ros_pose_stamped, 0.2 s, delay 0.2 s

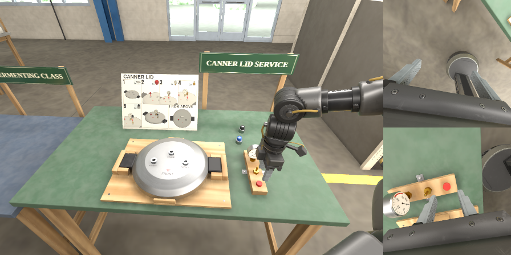R 416 -465 107, 0 0 -100, -87 49 0, 46. L 434 367 282, 0 0 -100, 0 -100 0, 110. Base. Head -25 38. Camera 128 -36 661, 71 -33 -62, -42 -91 0
right_pose: {position: {x: 0.4162, y: -0.4649, z: 0.1069}, orientation: {x: 0.506, y: -0.862, z: 0.001, w: 0.002}}
right_gripper: {position: 0.0462}
left_pose: {position: {x: 0.4342, y: 0.3675, z: 0.2819}, orientation: {x: 1.000, y: 0.000, z: 0.000, w: 0.000}}
left_gripper: {position: 0.1100}
base: {forward: 0.0000, left: 0.0000, turn_left: 0.000}
head: {pan: -0.438, tilt: 0.665}

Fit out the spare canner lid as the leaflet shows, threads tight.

right_pose: {position: {x: 0.4165, y: -0.4657, z: 0.0489}, orientation: {x: 0.507, y: -0.862, z: 0.001, w: 0.001}}
right_gripper: {position: 0.0382}
left_pose: {position: {x: 0.4342, y: 0.3669, z: 0.2819}, orientation: {x: 1.000, y: 0.000, z: 0.000, w: 0.000}}
